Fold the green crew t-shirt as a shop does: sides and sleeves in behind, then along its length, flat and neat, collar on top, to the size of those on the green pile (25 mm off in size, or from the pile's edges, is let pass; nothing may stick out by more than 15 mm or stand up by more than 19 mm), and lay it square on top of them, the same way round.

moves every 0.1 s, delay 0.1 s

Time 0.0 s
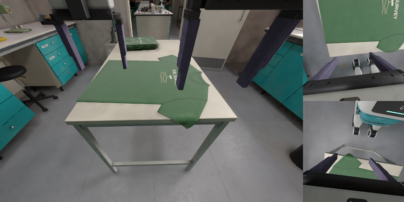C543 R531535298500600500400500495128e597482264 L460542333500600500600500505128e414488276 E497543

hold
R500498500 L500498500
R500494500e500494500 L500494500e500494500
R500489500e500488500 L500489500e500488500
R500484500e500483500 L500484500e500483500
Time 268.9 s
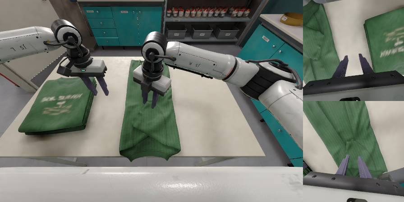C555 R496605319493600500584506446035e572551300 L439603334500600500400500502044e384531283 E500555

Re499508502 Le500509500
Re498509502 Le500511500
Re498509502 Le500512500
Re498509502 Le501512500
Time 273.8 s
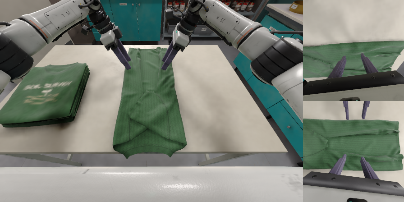C555 R516591371463593502509502600059e571538302 L471591372536593501491503600060e419534302 E500555

R503501505502494500500 L504500504501505499500
R502500503501497500500 L502500503
hold
hold
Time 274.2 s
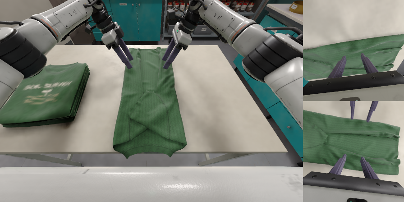C555 R517591374462593500498499600059e566537303 L473591374538593499499502600060e425534303 E500555

hold
R500503501 L499503501
R500506501500500500504 L499506501501500500504
R500509502 L500509501
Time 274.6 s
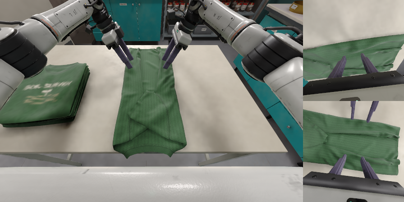C555 R517592374462593500499499600059e566537303 L472592375538593499499501600060e425534303 E500555

R500511502501500500507 L500511501500500500506
R500513502 L500513501
R501513502500501500510 L500513502500500501509
R499512502 L500512502
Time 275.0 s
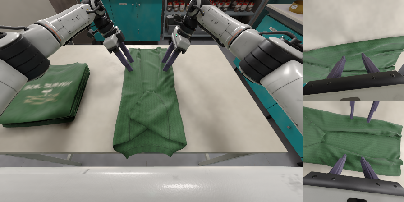C555 R517597375462593501499498600059e565540302 L472597375537593499499501600069e426537303 E500555

R500512502500500499512 L500512501
R500510502 L499510501
R499506501 L500507501
R500503501
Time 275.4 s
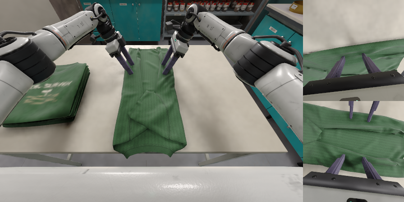C555 R517602375463593501499499600071e563541303 L472602376537593499499501600069e428539304 E500555

hold
hold
hold
hold
R500502500 L500502500
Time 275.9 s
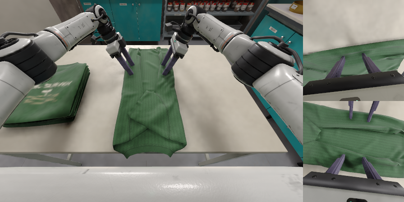C555 R517603376463593501499499600071e562541303 L472602376537593499499501600069e428539304 E500555

R500503500 L500503500
R500503500 L499504500
R500503500
L500502500
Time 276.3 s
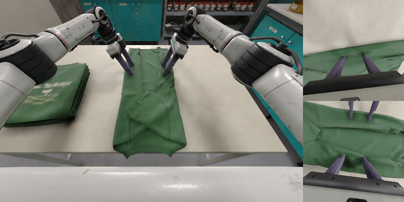C555 R517604376463593501499499600071e562542303 L472604376537593500499501600069e428539304 E500555

R500502500
R500502500 L500502500
R500502500500500500497 L500502500500499500497
R500503498 L500502498
